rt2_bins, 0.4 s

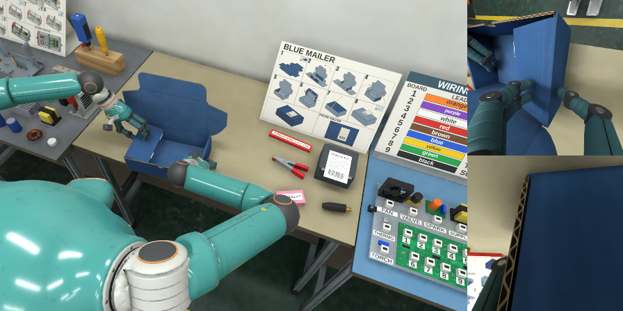R 510 -101 826, 73 3 -68, -9 99 -5, 3, tips 0 -10 144, 12 11 145, -12 11 146. L 485 133 873, 7 -46 -88, -12 88 -47, 36, tips 0 27 146, 12 -26 147, -12 -26 147. Base. Camera -74 -380 1734, 57 17 -80, 36 -93 5

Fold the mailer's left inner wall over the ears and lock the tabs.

0 128 128 128 128 128 128 255 128 128 128 128 128 128 128 128 128 129 126 119 166 133 129 183 128 128 128 128 128 128 128 128 128 128 128 128
